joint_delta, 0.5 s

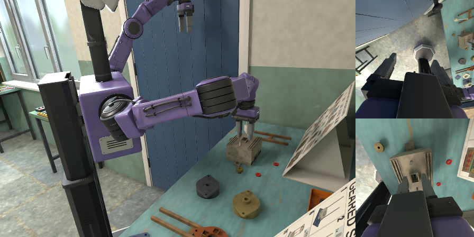R joints 112 40 65 93 -46 -94 42, 542 -189 97, 0 0 -100, 56 -83 0, 36. L joints 153 6 1 35 66 -163 68, 509 300 503, 0 0 -100, 0 -100 0, 94. Torso joints 671. Base. Camera 25 -925 543, 29 88 -37, 94 -34 -8

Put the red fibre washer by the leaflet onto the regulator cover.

R550493419404560511814494 L500500500500499501499500 B500500500
